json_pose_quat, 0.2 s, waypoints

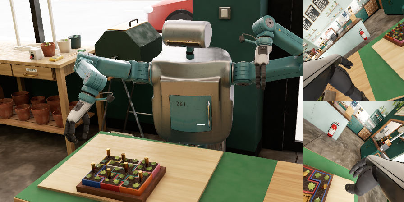R 647 -356 202, 1 -3 -100, 84 -55 2, 28, tips 15 25 124, 24 68 125, 6 69 125. L 383 299 344, 1 0 -100, -100 -1 -1, 96, tips 15 12 123, 21 -106 124, 4 -106 125. Base. Camera 1916 227 861, -91 -21 -36, -21 98 -6
{"right": {"position": [0.647, -0.356, 0.202], "rotation": [0.013, 0.879, 0.476, -0.003], "gripper": 0.028, "thumb": [0.015, 0.025, 0.124], "index": [0.024, 0.068, 0.125], "middle": [0.006, 0.069, 0.125]}, "left": {"position": [0.383, 0.299, 0.344], "rotation": [0.001, -0.711, 0.704, -0.004], "gripper": 0.096, "thumb": [0.015, 0.012, 0.123], "index": [0.021, -0.106, 0.124], "middle": [0.004, -0.106, 0.125]}, "base": [0.000, 0.000, 0.000]}

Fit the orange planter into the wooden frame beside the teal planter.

{"right": {"position": [0.642, -0.397, 0.211], "rotation": [0.002, 0.879, 0.477, 0.001], "gripper": 0.029, "middle": [0.006, 0.068, 0.126]}}
